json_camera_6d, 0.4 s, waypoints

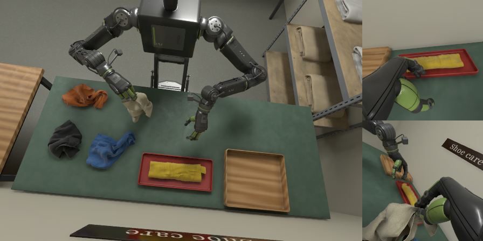R -224 -110 817, 32 60 73, 67 40 -62, 0, tips 14 34 125, 24 47 125, 7 51 127, -10 43 56, -22 42 51. L 36 53 888, -54 41 73, -20 -91 36, 57, tips 15 -11 124, 24 -83 126, 6 -83 125, -10 -40 66, -22 -39 60. Base. Camera 1005, 8 -33 -94
{"right": {"position": [-0.224, -0.110, 0.817], "rotation": [0.666, -0.692, 0.277, 0.674, 0.399, -0.622], "gripper": 0.000, "thumb": [0.014, 0.034, 0.125], "index": [0.024, 0.047, 0.125], "middle": [0.007, 0.051, 0.127], "ring": [-0.010, 0.043, 0.056], "little": [-0.022, 0.042, 0.051]}, "left": {"position": [0.036, 0.053, 0.888], "rotation": [-0.815, -0.047, -0.578, -0.203, -0.910, 0.361], "gripper": 0.057, "thumb": [0.015, -0.011, 0.124], "index": [0.024, -0.083, 0.126], "middle": [0.006, -0.083, 0.125], "ring": [-0.010, -0.040, 0.066], "little": [-0.022, -0.039, 0.060]}, "base": [0.000, 0.000, 0.000]}

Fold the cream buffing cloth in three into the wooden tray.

{"right": {"position": [-0.211, -0.111, 0.771], "rotation": [0.758, -0.600, 0.256, 0.600, 0.487, -0.635], "gripper": 0.000, "thumb": [0.021, 0.077, 0.102], "index": [0.016, 0.028, 0.114], "middle": [0.004, 0.030, 0.113], "ring": [-0.011, 0.043, 0.056], "little": [-0.022, 0.042, 0.051]}, "left": {"position": [0.030, 0.035, 0.894], "rotation": [-0.671, -0.093, -0.735, -0.204, -0.931, 0.303], "gripper": 0.057, "thumb": [0.015, -0.010, 0.124], "index": [0.023, -0.083, 0.126], "middle": [0.006, -0.084, 0.125], "ring": [-0.010, -0.040, 0.066], "little": [-0.021, -0.039, 0.060]}, "base": [0.000, 0.001, 0.000]}
